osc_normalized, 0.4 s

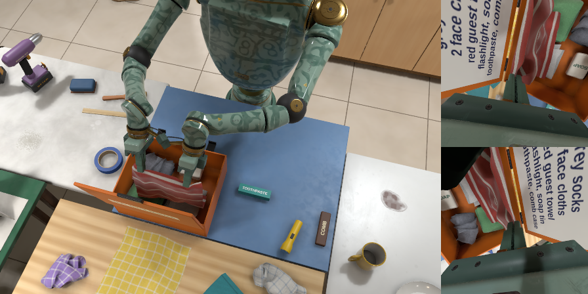R 643 -150 264, 48 13 -87, 86 11 50, 2. L 627 0 243, 50 -1 -86, -86 -11 -50, 2. Base. Camera 1025 304 1368, -43 -20 -88, -38 92 -2

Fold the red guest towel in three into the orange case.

[0.074, 0.011, -0.080, 0.001, -0.054, -0.006, 0.96, 0.078, 0.010, -0.078, 0.004, -0.054, -0.011, 0.97, 0.000, 0.000, 0.000]
